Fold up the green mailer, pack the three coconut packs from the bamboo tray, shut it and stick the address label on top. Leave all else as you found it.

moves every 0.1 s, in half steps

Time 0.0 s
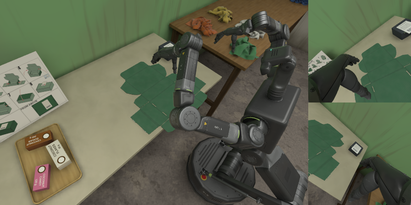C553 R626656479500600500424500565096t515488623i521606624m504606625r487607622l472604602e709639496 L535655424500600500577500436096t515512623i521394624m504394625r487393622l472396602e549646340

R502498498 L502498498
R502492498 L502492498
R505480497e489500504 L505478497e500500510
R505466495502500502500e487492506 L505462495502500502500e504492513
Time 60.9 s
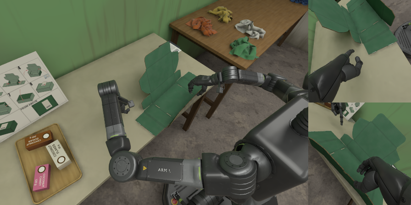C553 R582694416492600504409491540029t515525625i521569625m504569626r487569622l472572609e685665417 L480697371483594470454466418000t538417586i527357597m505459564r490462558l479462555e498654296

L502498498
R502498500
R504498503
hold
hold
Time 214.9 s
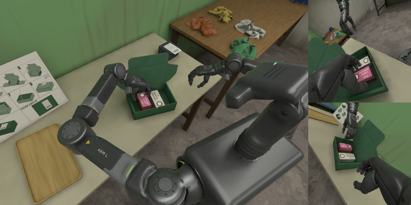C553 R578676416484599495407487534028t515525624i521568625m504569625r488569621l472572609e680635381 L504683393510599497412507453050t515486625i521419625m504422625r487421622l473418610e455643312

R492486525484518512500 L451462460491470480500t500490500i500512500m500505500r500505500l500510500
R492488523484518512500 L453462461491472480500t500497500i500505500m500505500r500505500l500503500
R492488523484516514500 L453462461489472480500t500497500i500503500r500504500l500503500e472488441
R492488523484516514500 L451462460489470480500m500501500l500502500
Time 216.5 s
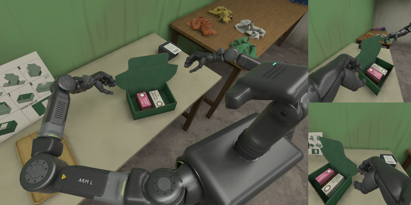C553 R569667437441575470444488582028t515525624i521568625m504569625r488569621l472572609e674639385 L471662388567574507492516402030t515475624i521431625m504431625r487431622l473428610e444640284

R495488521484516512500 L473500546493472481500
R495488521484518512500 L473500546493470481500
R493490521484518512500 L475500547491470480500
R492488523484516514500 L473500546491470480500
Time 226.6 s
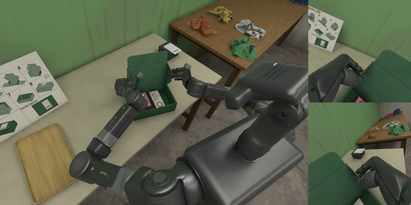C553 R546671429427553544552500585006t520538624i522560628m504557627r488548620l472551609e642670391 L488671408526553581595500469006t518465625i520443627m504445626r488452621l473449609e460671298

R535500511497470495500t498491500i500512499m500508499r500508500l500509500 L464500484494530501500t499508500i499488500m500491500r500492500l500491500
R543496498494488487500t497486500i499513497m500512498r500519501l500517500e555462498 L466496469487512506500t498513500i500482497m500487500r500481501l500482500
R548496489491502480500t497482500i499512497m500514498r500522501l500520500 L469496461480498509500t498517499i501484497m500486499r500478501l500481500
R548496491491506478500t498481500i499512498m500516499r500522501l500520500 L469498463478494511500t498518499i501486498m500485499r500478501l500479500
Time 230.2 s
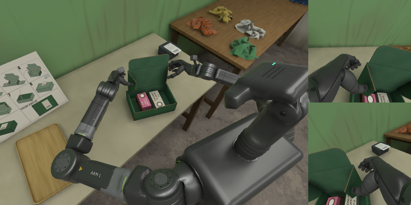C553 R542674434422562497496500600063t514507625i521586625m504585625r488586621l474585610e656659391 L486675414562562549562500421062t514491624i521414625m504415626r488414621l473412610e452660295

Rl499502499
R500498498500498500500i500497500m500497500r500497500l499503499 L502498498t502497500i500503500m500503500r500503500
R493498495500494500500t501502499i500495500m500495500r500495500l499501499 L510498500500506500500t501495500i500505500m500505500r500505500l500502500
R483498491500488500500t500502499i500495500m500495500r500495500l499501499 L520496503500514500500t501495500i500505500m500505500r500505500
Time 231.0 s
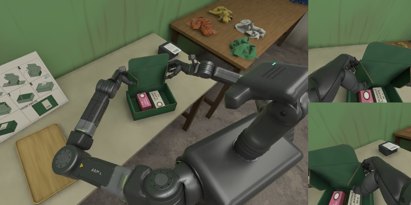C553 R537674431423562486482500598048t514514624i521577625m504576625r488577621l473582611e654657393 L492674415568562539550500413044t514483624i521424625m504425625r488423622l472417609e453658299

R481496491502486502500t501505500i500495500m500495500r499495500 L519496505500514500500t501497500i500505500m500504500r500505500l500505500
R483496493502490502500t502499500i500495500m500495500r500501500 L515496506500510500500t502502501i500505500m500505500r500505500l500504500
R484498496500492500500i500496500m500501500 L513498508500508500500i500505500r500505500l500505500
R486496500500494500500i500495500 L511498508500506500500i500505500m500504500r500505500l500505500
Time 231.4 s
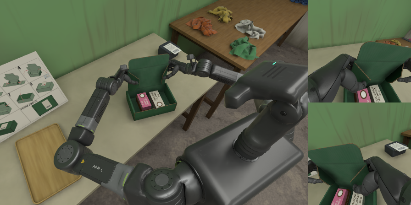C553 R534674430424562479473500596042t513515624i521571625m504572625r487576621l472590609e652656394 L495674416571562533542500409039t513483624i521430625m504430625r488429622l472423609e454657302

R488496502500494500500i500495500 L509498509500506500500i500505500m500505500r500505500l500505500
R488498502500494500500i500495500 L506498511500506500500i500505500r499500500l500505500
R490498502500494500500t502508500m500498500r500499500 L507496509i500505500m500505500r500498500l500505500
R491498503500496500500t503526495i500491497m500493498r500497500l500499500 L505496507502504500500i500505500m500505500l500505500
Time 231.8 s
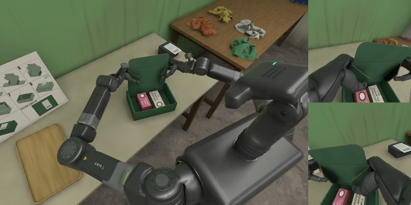C553 R531674430425562476469500595040t514515624i521566625m504574625r488577621l472590609e650656395 L497674419573562530538500408034t514484625i521436626m504435625r487431622l472430609e455657305

R493498503500498500500t504540488i500483494m500489497r500495499l500498501 L501498504i500501500m500505500l500505500
R495498503500498500500t504537487i499481492m500490497r500494499l500498501e495492505 L501498504500502500500t502489499i500504499m500501500r500501500l500508500
R498496502t501517494i499481493m500491498l500498501 L501498504500502500500t503472494i500512496m501504498r500503499l500507500
R500496502502498500500t499503500i499484495m500495500r500498500l501500500 L499498504500502500500t504459486i499519492m501508495r500505499
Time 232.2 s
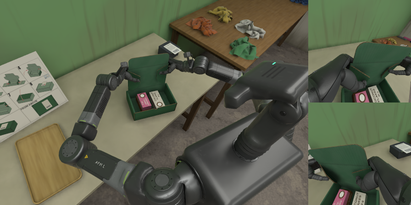C553 R530674432426562474467500595005t516541619i520560623m504562622r488571621l472588610e648655396 L497674420573562528536500407022t515476624i521440625m504439625r488431621l472438609e456657306

R498496502500496500500t500507498i500482494m500497500r500498500 L499498504500502500500t504464485i499521490m501509495r500505499
R497496504t500506498i500486495 L498496502500502500500t502478490i499521490m500509497l500501500
Rt499505499i500487496m500498501l500501500 L498496502t501486495i499518493m500506499r500502500l500505500
Rt500510497i499485495m500498501r500499500 Lt501483494i498519492m500506499r500502500
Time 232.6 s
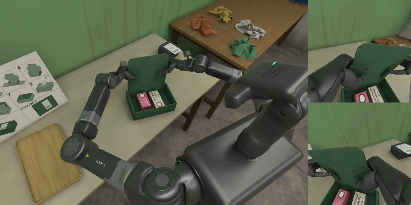C553 R529674432426562473466501594006t515536621i521556624m504559622r488569621l473589609e648654396 L497674421574562527535500406004t516464621i523446624m504445623r488436621l472441609e457657307

Rt500515495i499484494m500497500r500498500 Lt501483493i497517492
Rt501521491i499483492m500496498r500498500 Lt500478490i496517491m500505497r500503500
Rt502526488i499479490m500495498r500497500 Lt501480492i498517492
Rt502527487i498478489m500495498r500497500l499500500
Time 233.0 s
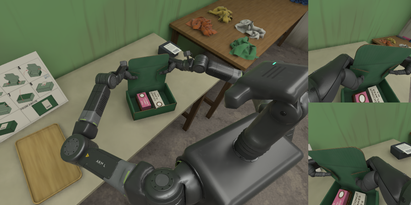C553 R530674432426562473466501594004t515537622i521555625m504557623r488567621l473588609e648654396 L497674421574562527535500406004t515465622i518446624m504445623r488439621l472444609e457657308

Rt502529486i498476488m500493497r500497500 Lt502485494i501515493m500504498r500502500
Ri499475487m501492497r500497500
Ri498474487r500497499 Lt502481493i502520492m500508498r500502500l500503500
Rt503529486m500492497r500497499
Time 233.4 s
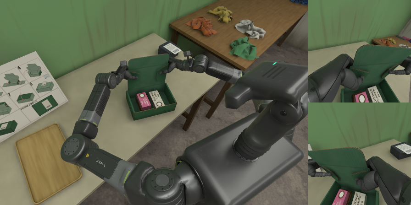C553 R530673432426562473466500594003t515537622i521555625m505556623r488562620l472586610e648654396 L497674421574562527535500406004t514466622i520447624m504446623r488442621l472446610e457657308

Lt503476491i501521490m501509497r500502499l501504500
Lt503471488i498521489m501509496r500503499l501503499
Lt503467484i498523487m501510494
Rt501524490i498481491m501494497r500499500 Lt502474490i498517491m500507496r500501500l500502499
R501500496502500500500t500508497i499493497m500498499l500501500 L503500494t500491498i499506498m500503499r500499500l500501500
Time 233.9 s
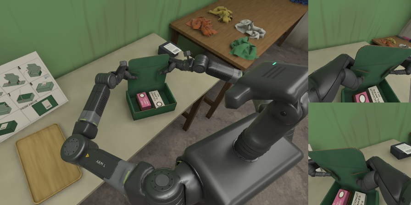C553 R530673432426562473466500594004t514536622i520555625m504556623r488560620l472587610e648654396 L496674421574562527535500406004t515466623i522448625m504447624r488444620l472447609e457657308

R505500495502502500500t500499500i501500500m500501500r500501500 L501500490500498500500t500501500i500499500m500499500r500498500l500499500
R509500493t500499500i501501500r500502500 L500500490500496500500t500501500m500499500r500497500l500499500
R509500495500504500500t500499500i501502500m500502500r500503500l500502499 L496500489500496500500t500502499i500498499m500498499r500497500l500498500
R511498496500504500500t500499500i500502500m500503500r500504500l500503499 L494498489500496500500t500502500i500498500m500498500r500496500l499498500
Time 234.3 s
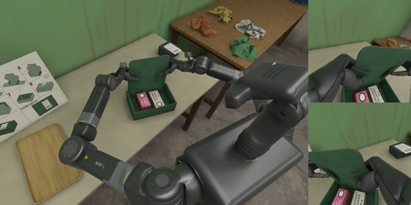C553 R531674431425562475468500595010t515532623i522557625m504558624r488563620l472588609e649655396 L496674419573562529537500407011t515470623i521445625m504444624r488441620l473444610e456657306

R513498496500504500500t500495500i500507500m500507500r500507501l500506498 L492498487500496500500t500505500i500493500m500493500r500494501l500493500
R517498496500506500500t500487501i500517500m500513501r500512501l500510496 L488496484500492500500t500511500i500483500m501487500r500488501l500483499
R521496497500508500500t500479501i499523499m500518501r500517501l500511495 L484496483500490500500t500517500i500478499m501480500r500484501l500477498
R521496497500510500500t500473500i499520500m500518501r500519501l500508496 L484496483500490500500t500523500i499477499m501476499r500486501l501475498
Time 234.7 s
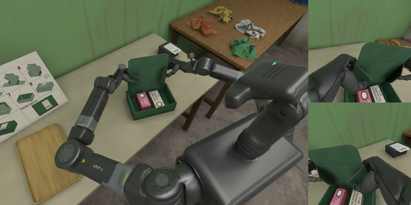C553 R535674431424562479473500596046t515515624i521578625m503575625r488579621l472599605e653655394 L493674417571562533542500409045t515485623i521425625m505426624r488426621l473423609e454657302

R521496497500510500500t501471498i499516500m500518501r500518501l500507496 L484498483500490500500t500526499i499482500m500480500r500484501l500481499
R523500497500510500500t501471496i500514500m500517500r500515500 L484498483500490500500t500527497i500485501m499484501r500482501l500489499
R523498497500510500500t500487499i500515500m500517500r500517500 L484498483500492500500t500515499i500489501m499486501r500480500l500492497
R528496500500510500500i500515499m501517500r500511500 L478496483500490500500i500488501m500485501r500484499l500491496e489492478
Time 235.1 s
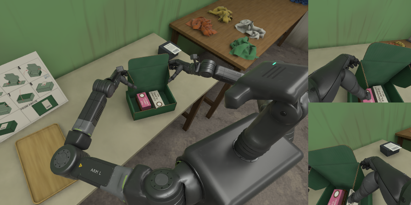C553 R540673431423562484480500598096t515486622i521598626m503598626r488602622l473601604e656655392 L490674414569562538548500412095t515514622i521405626m504403625r488403622l473407608e452657298

R534496503500512500500i500510499r500507500 L470494481500488500500i500490500m500488500r500490499
R545492511500514500500r500504500 L457490477500486500500t500499501i500492499r500493500l499493497
R554490518500514500500 L447490476500486500500l499495497
R560488519500514500500r500501500 L443488477500486500500r500498500
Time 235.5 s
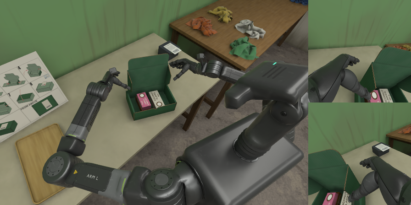C553 R550672435422562492490500600096t515488623i521604625m504606626r488607622l473602604e663654389 L479672409564562545557500418096t515513623i521396625m504394625r488393622l473399604e449655291

R556488518500514500500 L447488478500486500500
R535492511500510500500 L466492485500490500500
hold
hold
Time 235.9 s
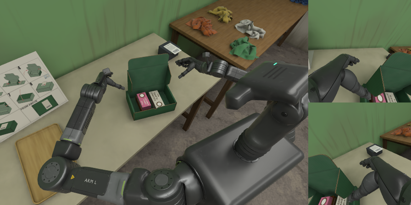C553 R556671437421562497496500600096t515488623i521604625m504606626r488607622l473602604e668651386 L473671407562562548562500421096t515513623i521396625m504394625r488393622l473399604e448654287

hold
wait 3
L501496496
hold
hold
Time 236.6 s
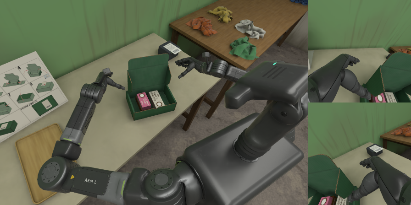C553 R556671437421562497496500600096t515488623i521604625m504606626r488607622l473603603e668651386 L473671407562562548562500421096t515513623i521396625m504394625r488393622l473399604e448654287

hold
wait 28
R489470476507496491500t500507502i500498501m500498500r500498500l500498501e497486510 L494504499500512510500t500494502i500502501m500502500r500502500l499503501
R479442454515492484500t500512502i500493501m500493500r500493500l500494503e485478520 L488512500501524518500t500488502i500507501m500507500r500507500l500507503
R474430446517490482500t500516501i500488501m500489500r500489500l500490505 L486514500503528521500t500485501i500512500m500512500r500512500l500510504
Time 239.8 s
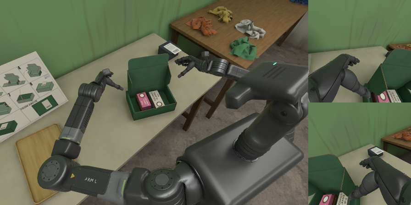C553 R554665433425566498493495600093t515494624i521601626m504603626r488604622l473599605e667649388 L472673407562566543555504416094t515507625i521399626m504397625r488397622l473405607e448653288

R472432445515490482500i500489500m500489500r500489500l500489504 L486514500503528521500t500489500i500511500m500512500r500512500
R473432448515490480500t500509500i500491500m500489500r500489500l500488502 L486514500501530522500t500492499i500510499m500512500r500512500l499503501
R473432448517490480500t500511500i500490500m500488500r500489500l500489501 L486514500501530522500t500496500i500503500m500502500l499498499
R471434447517490482500t500513500i500490500m500488500r500489500l500488500 L486514500503530523500t501480499i500511500m500506500r500505500l499498499
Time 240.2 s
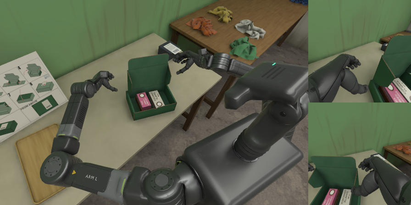C553 R548652422435576502485485598063t515509625i521587626m504588626r488588622l473583609e659645395 L469677407559575531534512407068t515494624i521412625m504410625r488412622l473414610e449653292

R471434451517490482500t500511500i500491500m500488500r500489500l500489500 L486514500503528523500t500498500i500502500m500504500
R468440457517490482500t500509500i500489500m500488500r500488500l500496500 L488514500503528523500t500490499i500507500m500505500
R467446465515490480500t500501500i500495500m500495500r500493500l500501500e435458529 L488514500501528522500t500508500i500497500m500501500l499496499
R463458478515490480500t501510498i500493499m500497499r500493500l500499500e436458525 L488516500501530522500
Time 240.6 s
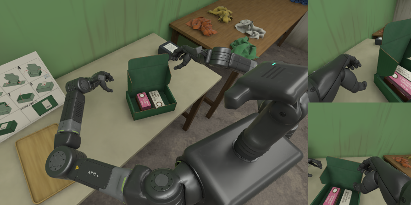C553 R542640413446584507475476594039t515520625i521574626m504574626r488575622l473575609e645638401 L466681407551584520511517402054t515485624i521418625m504415625r488414622l473415610e450654297

R456468495517490480500t500501500m500497500r500497500l500498500e437462519 L486514500503530523500
R450480511517490480500t500501500i500498500r500496500l500496500e437474515 L488516500501528522500l499497499
R447484518519490481500t501514497i500491498m500495499l500498500 L488512500501528522500
R448492525517490480500t500501500i500499500m499498500 L490516500501528522500
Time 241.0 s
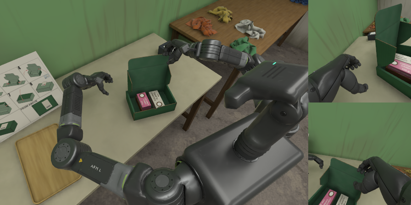C553 R532635415459590515464469588028t516526624i521569625m505570625r488570622l473572609e631631405 L462685407540591510487517402062t515492624i521415625m504414625r488414622l472411609e453652303

R445494528519488481500t500508498i500495499m500497499 L490514500503530523500
R445496532519488481500t499494501i500503501m500500501 L490514499503530523500
R445496532519490481500 L488514498501528522500
R443496532519490481500 L488516498501528522500
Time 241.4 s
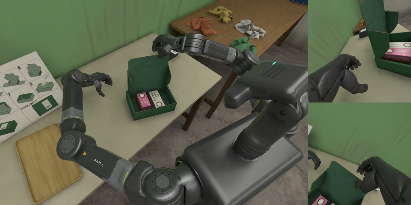C553 R520635422471593524452464580026t515527624i521568625m504569626r488570622l473572609e619627405 L459689407527596504463514408063t515492624i521415625m504414625r488414622l472411609e456651310

R447498530517490482500 L490514499501526520500
R469498518510494489500 L496508499500516514500
R493498505m500500499 L500500498501506506500
R504498499502500502500
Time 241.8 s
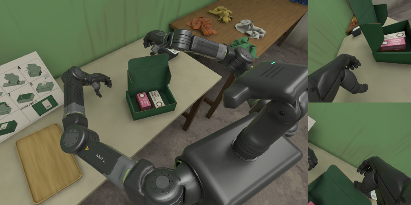C553 R512635427479593530445463575029t515525624i521569625m504569626r488569622l473572609e611624405 L457691407517599502450511414063t515492624i521415625m504414625r488414622l472411609e457649313

hold
R502498498
L502498500
hold
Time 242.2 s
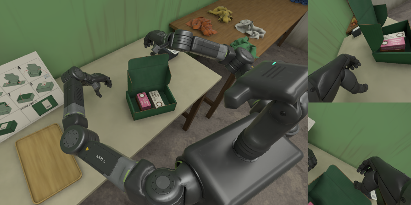C553 R512635427478593530445462575029t515525624i521569625m504569625r488569622l473572609e611625405 L457691407517598503451511414063t515492624i521415625m504414625r488414622l472411609e457649313

R502512498e502500500
R502540500498500498500
R504560501496500497500
R502568500494500497500
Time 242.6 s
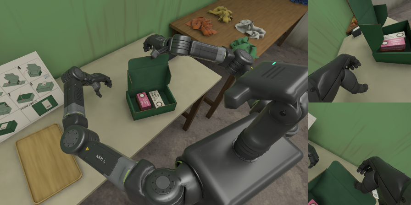C553 R512642427479593529445464575029t515525624i521569625m504569625r488569622l473572609e612628405 L457691407517598503451511414063t515492624i521415625m504414625r488414622l472411609e457649313

R502552500
R502522500
hold
hold
